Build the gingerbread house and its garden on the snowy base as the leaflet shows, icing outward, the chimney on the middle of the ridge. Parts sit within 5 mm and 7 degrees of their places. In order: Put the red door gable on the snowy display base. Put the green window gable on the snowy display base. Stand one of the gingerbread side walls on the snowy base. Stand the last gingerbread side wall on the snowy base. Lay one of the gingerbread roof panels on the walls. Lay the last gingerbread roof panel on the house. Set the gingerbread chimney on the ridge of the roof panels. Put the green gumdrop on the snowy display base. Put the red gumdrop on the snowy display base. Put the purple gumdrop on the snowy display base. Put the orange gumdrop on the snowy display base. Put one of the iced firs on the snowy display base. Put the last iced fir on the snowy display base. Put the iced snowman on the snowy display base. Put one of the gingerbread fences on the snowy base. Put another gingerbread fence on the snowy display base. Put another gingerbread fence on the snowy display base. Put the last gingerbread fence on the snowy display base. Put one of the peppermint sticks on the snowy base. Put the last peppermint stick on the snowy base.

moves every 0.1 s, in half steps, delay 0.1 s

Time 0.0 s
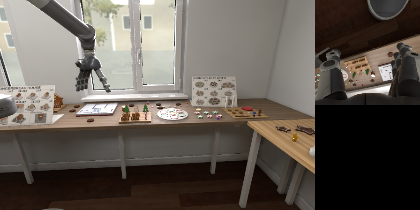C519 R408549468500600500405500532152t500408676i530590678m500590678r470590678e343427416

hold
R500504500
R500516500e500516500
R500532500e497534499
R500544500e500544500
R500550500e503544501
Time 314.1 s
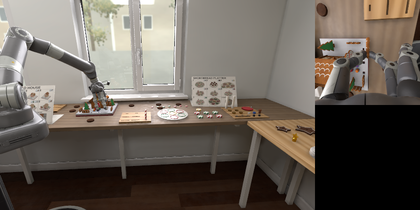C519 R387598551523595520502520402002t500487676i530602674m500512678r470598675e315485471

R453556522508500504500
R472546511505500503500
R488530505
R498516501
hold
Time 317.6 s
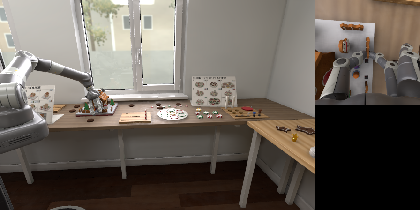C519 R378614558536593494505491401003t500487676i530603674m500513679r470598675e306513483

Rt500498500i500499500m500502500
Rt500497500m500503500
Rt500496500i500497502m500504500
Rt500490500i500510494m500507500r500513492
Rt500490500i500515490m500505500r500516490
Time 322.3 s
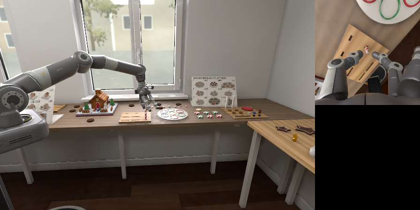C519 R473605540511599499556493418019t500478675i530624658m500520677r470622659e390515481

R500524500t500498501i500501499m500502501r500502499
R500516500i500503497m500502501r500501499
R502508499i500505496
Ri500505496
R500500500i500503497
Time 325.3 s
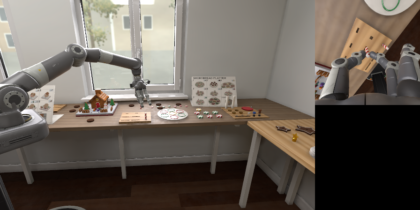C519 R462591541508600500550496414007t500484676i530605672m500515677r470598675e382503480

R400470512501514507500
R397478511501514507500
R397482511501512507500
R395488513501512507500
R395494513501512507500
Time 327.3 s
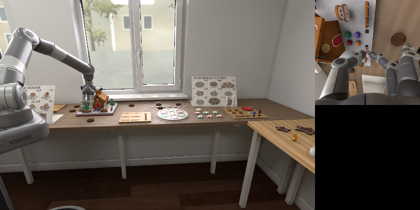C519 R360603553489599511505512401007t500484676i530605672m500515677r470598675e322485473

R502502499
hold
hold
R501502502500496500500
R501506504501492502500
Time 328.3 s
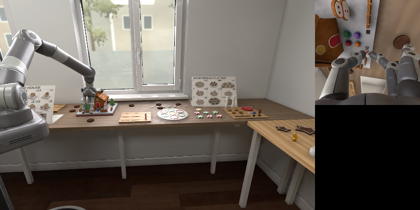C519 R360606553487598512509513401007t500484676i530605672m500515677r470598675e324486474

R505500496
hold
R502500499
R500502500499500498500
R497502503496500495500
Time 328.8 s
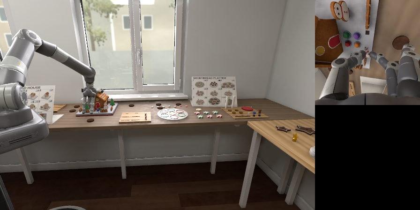C519 R361606553487599511509513401007t500484676i530605672m500515677r470598675e324486475

R494502505492500491500
R491500508488498486500
R489502509487498485500
R489502509488498486500
R491504508488498486500
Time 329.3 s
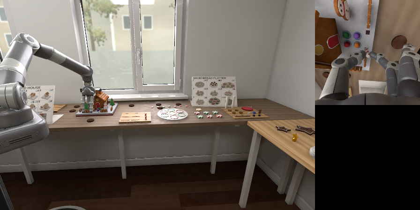C519 R359606555498600502511503401007t500484676i530605672m500515677r470598675e318491476

R491504508488500486500
R492506506490500488500
R495508504
R498508501497500497500
hold
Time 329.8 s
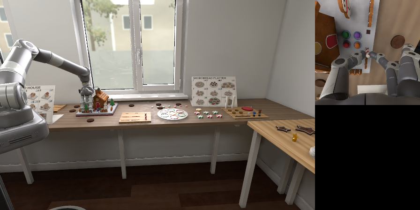C519 R358608556507600494511493401007t500484676i530605672m500515677r470598675e313498479

hold
hold
Rt500507497i500502498m500491497r500499500
Rt500503499i500501499m500496499
Rt500499500i500501500m500501500r500501500
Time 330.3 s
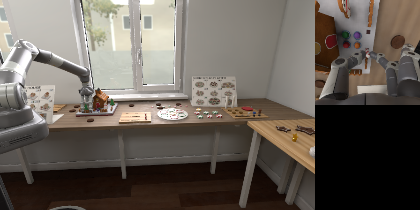C519 R358608556508600494511493401007t500484676i530604673m500515678r470597675e313499479

Rt500498500m500502500r500501500
Rt500497500m500503500
Rt500496500m500503500
Rt500493500i500509494m500505500r500511494
Ri500514490r500518488
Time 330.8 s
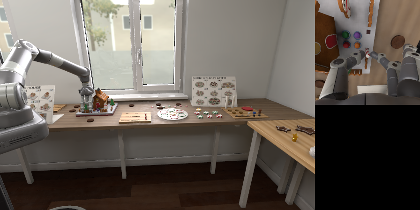C519 R357608556508600494511493401017t500479676i530607671m500520678r470601674e313499479

Rr500518488
Ri500509492r500514489
Ri500507494r500509492
Ri500506495r500505496
Rr500505496
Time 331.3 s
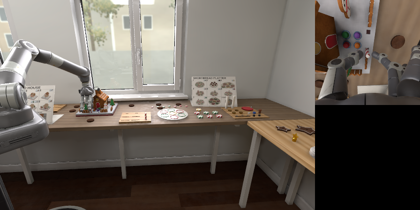C519 R358608556508600494511493401023t500476676i530622659m500522678r470618662e313499479

Ri500501499
Rr500504496
hold
R500492500i500503497
R502482499
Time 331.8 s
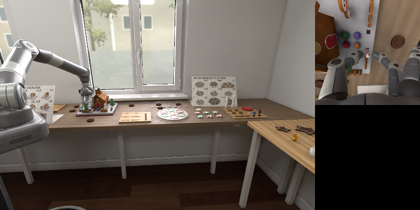C519 R357608556508600494511493401023t500476676i530622659m500522678r470624657e313499479

R512468495
R525456492t500499500m500501500
R548454485
R570460480t500499500m500501500
R587468476500502500500
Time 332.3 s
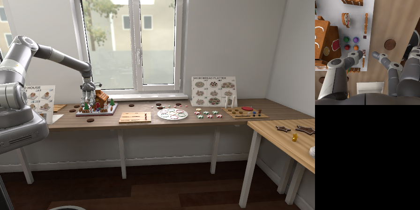C519 R368597553508600494511493401025t500475676i530622659m500523678r470625657e318492477

R594474472
R598480470
R599484471
R599488471
R599490471500502497500
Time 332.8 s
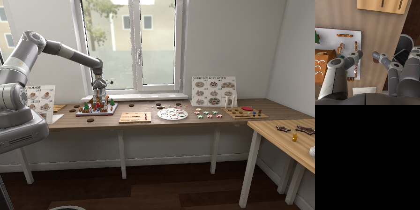C519 R395592545507600494511493401026t500475676i530622659m500523678r470625657e331488478

R599492471
R597494472
R599494471
R599496471
R599498471
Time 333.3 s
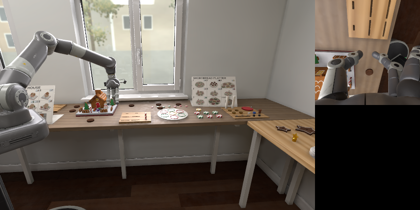C519 R420590538508599494510493401026t500475676i530622659m500523678r470625657e344488479

R599500471
R599502471500502500500
R599504471
R599508471
R599510471500502497500
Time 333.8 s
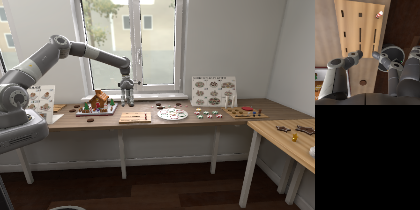C519 R450591530508599493509493401026t500475676i530622659m500523678r470625657e367495481

R596516471
R590524473
R576534478
R557540483
R532536491
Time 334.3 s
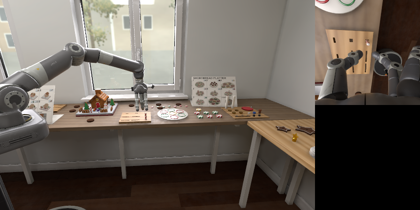C519 R472598523508599493508492401026t500475676i530622659m500523678r470625657e382503480

R513526497
R503514500
hold
hold
hold
R500506500t500501500i500502498m500498500
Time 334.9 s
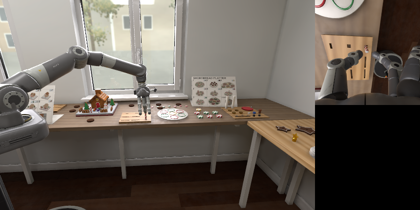C519 R475603523509599493508493401026t500475676i530622659m500523678r470625657e386507480

R500514500t500504499i500500499m500493498r500497503
R500524500t500502499i500502498m500498499r500500501
R500530500t500501500i500505496m500501500
R502526499t500499500i500505496m500503501r500501499
R502516499t500499501
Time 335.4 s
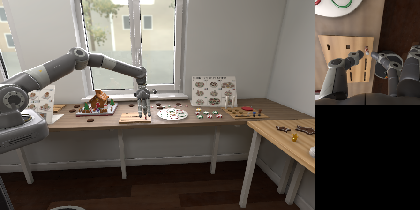C519 R475608523509599493508493401021t500477675i530623659m500521677r470624658e386510481

Ri500501499
R499502498
hold
Rt500504500m500497501
Rt500506500m500496501
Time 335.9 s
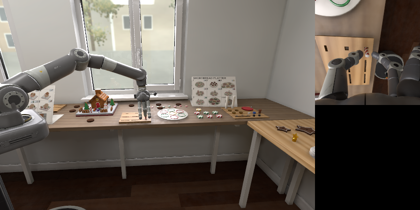C519 R475610522509599493508493401022t500476676i530623658m500521678r470623659e386511481

Rm500495500
Rt500505500m500494500
Rt500505500m500494500
Rt500505500m500494500
Rt500502499m500497498
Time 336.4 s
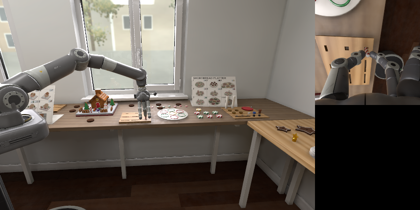C519 R475610522509599493508493401009t500483676i530623658m500515679r470623659e386511481

Rt500504498i500500499m500493496r500500499
Rt500506497i500496503m500489495r500496503
Rt500508497i500492506m500488495r500493506
Ri500493505r500493505
Ri500496503r500495504
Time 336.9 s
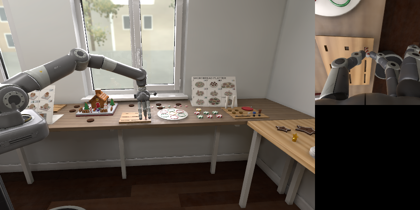C519 R475610522509599493508493401007t500484676i530612667m500514678r470615666e386511481

Ri500499501r500496503
Rr500494504
Ri500501499r500497502
R500498500
R500492500r500499501
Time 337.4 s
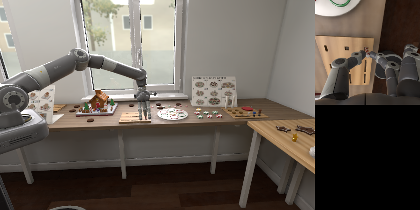C519 R475610522509599493508493401007t500484676i530608670m500514678r470608670e386511481

R500482500i500497502
R496464501i500495503
R490448503501500502500r500501499
R475438508503500503500e475466495
R456436513503502503500i500498501r500500499
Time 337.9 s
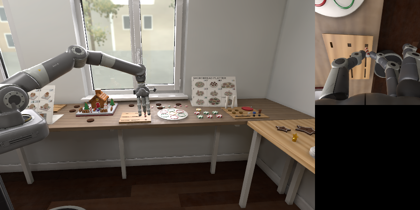C519 R473600523509599494508494401007t500484676i530604673m500514678r470607671e385506480

R436440520504502505500i500498501r500497502
R423448524505500506500i500498501r500494503
R417460526504500507500
R411470528502500506500i500498501
R410478530502500506500r500496502
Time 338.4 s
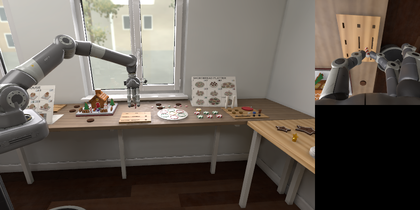C519 R451586530504600499507499400007t500484676i530601674m500514678r470601674e368491478

R407482529502500506500
R408486528502500506500i500498501r500496502
R407492529502500506500
R407498529502502506500
R408500531504502505500
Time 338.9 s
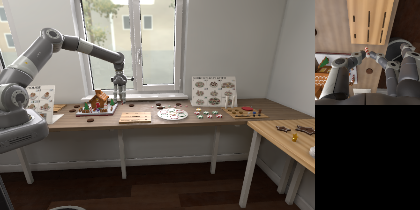C519 R424583538499600502506503400007t500484676i530599675m500514678r470597676e353484476

R408504531505500506500
R407508529504500507500t500507497i500499500r500498500
R408514528502500506500
R408520528504500505500
R410526527505500506500i500497501
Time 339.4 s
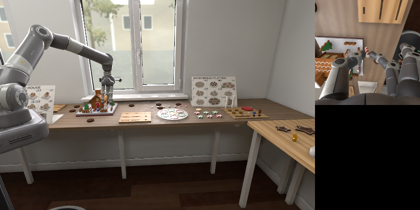C519 R398586547495600506506507400007t500484676i530598675m500514678r470594676e340481474

R413532527505500506500
R420542526505500506500
R429548524505500506500e468520512
R446552517e475522514
R465548511503500503500e488520513
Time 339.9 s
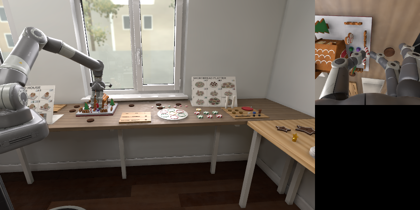C519 R377598553490599510505511401007t500484676i530595676m500514678r470595676e331485476

R484536506e496514508
R496522501
hold
hold
hold
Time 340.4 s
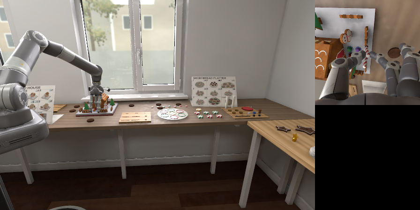C519 R375603554489599511505512401007t500484676i530595676m500514678r470595676e331487477

R500502500500496500500
R500506503502486499500
R500510503502482499500
R500510500
R500508500
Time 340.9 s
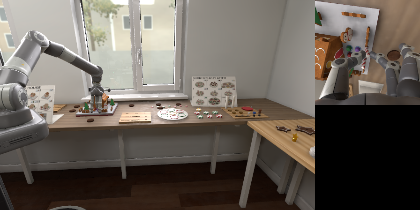C519 R375605554488599511514512402007t500484676i530595676m500514678r470595676e332488478

hold
R502500499
R503500497
R503500497
hold
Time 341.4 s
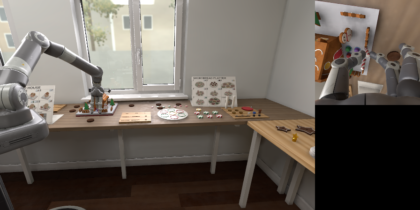C519 R376606554488599511514512402007t500484676i530595676m500514678r470595676e333488478

R500502500499500498500
R497502503496498495500
R494502505492498491500
R491502508488498486500
R491504508487498485500
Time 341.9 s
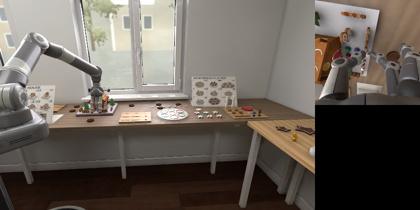C519 R375606555495600505516506402007t500484675i530595676m500514678r470595676e329491479

R489504509487500485500
R491506508488500486500
R491506508488498486500
R493506504490500488500
R494508502
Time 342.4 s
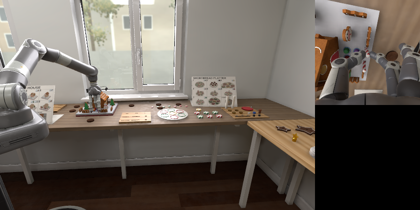C519 R372607557508600494517493402007t500484675i530595676m500514678r470595676e322499482

R498506501497500497500
hold
hold
R500500500
hold
Rt500504498m500493498
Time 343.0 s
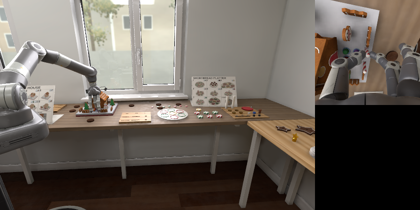C519 R372608557509599493517491402007t500484675i530595676m500514678r470595676e321500483

Rt500501500m500499500
Rt500499500m500501500
Rt500498500m500502500
Rt500496500m500503500
Rt500493500i500505497m500506500r500506498
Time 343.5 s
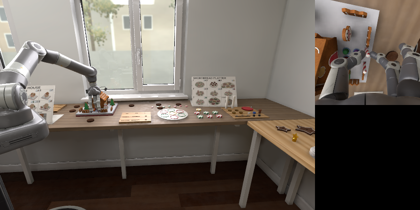C519 R372608557509599493517492402011t500482676i530595676m500516678r470595676e321500483

R500500500i500516491r500515492
Ri500520488r500517491
Ri500519488r500516490
Ri500514490r500515489
R500496500i500509493r500511491
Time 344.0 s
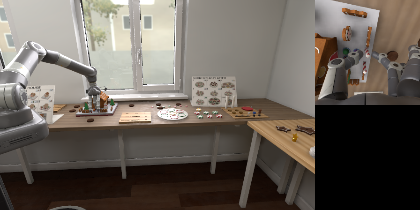C519 R372608557509599493517491402023t500476676i530619661m500522678r470617663e321500483

R500488500
R502472496r500504497
R501454486
R501438473i500501499
R503426458
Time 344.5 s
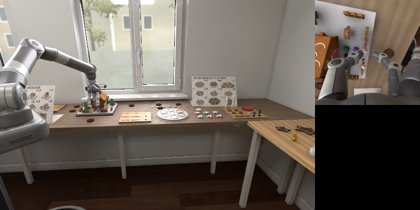C519 R372599554509599493517492402023t500476676i530624658m500522678r470625657e320494479

R504422446t500494500m500506500
R505426444t500489500m500511500
R504436449
R503452463
R502472477
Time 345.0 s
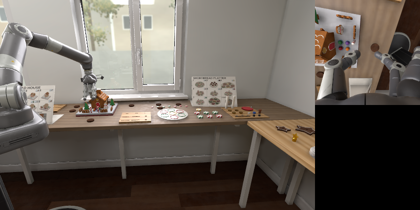C519 R373580541509599494517493402043t500466676i530624657m500532678r470625657e319478466

R501490492
R499498498
hold
hold
hold
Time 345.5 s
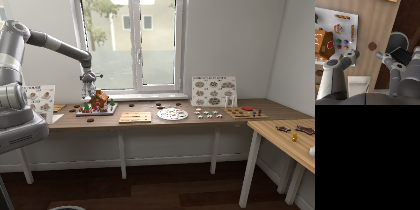C519 R373579540509599493517492402045t500465676i530624657m500533679r470625657e319477465

hold
hold
hold
hold
hold
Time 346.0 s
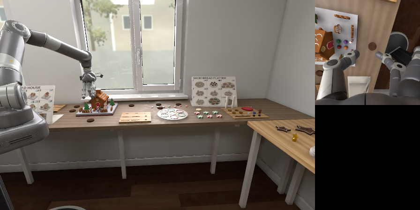C519 R373579540509599493517492402045t500465676i530624657m500533679r470625657e319477465

done
